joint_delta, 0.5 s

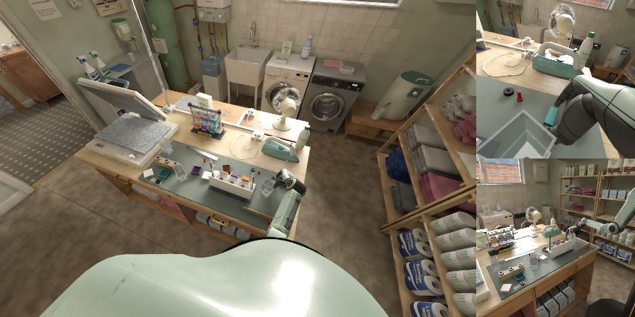R joints -2 15 75 25 -54 -2, 676 132 59, -3 41 -91, 100 6 0, 35, tips 20 19 149, 20 94 150, 8 53 89, -14 48 80. Torso joints 830. Base. Camera 95 40 944, 54 33 -78, 53 -85 0

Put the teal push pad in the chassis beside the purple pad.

R500501485504513493490t500507500i500492500m500500500r500500500 B500500500
